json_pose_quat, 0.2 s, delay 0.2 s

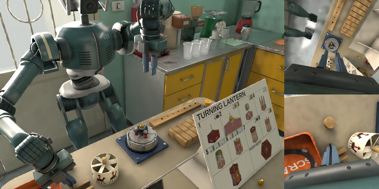R 534 -324 837, 1 38 -93, 5 93 38, 4. L 496 33 1139, 0 1 -100, 98 18 0, 24. Base. Camera 1049 -415 1456, -69 52 -51, 60 80 1
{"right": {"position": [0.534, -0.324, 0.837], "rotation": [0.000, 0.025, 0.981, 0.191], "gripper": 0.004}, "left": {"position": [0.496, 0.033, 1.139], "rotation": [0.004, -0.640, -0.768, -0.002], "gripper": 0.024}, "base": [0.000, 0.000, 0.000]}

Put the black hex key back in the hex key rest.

{"right": {"rotation": [0.001, 0.025, 0.981, 0.191], "gripper": 0.024}}
